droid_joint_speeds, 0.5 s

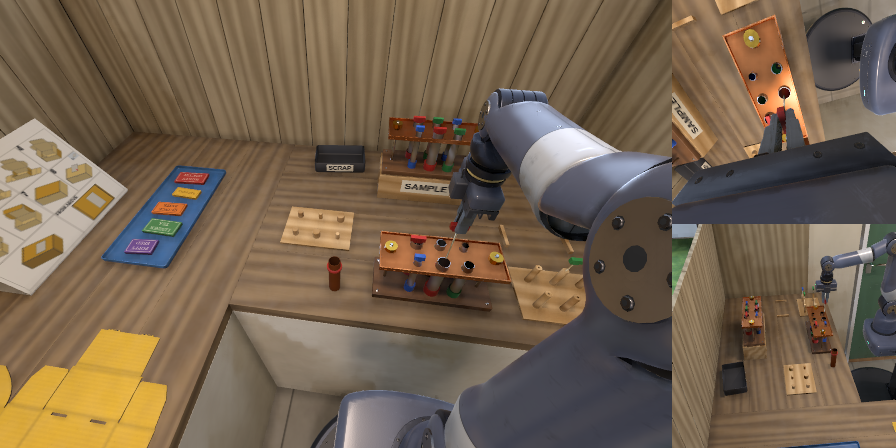R joints 2 13 89 0 78 -93, 436 -12 274, 0 -1 -100, -100 -3 0, 9. Torso joints 518. Base. Camera 18 167 702, 66 11 -74, 17 -99 0

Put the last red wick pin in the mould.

[0.00, 0.21, 0.33, 0.00, -0.54, 0.00, 0.94, 0.000, 0.000, 0.000, 0.000]
